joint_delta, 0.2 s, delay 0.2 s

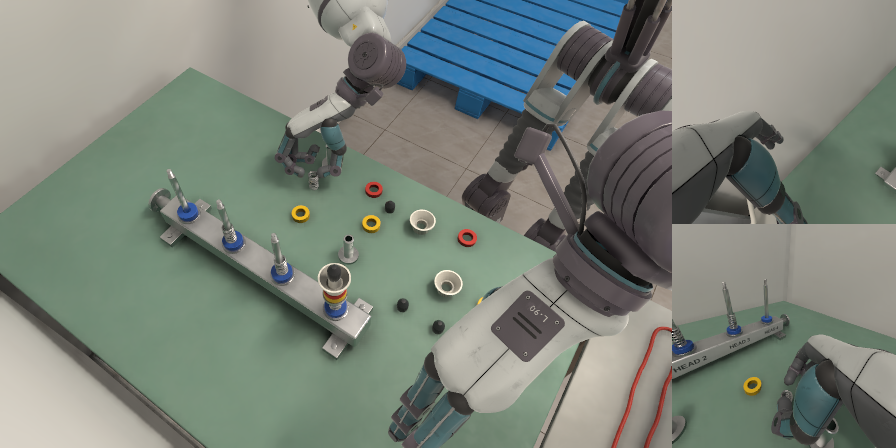R joints 66 64 -92 129 3 -74 140, 550 -241 36, 33 33 -88, 71 -71 0, 11, tips 24 36 133, 26 80 135, 8 54 93. L joints 66 43 -34 112 43 -95 39, 730 242 322, 0 0 -100, -100 0 0, 119, tips 21 13 152, 30 -130 154, 6 -130 154. Torso joints 523. Base. Camera 900 271 794, -35 -43 -83, -77 64 -2

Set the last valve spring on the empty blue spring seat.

R490486484475477513518493t500503500i501493500m500500500 L499500500499500501500500 B500500500
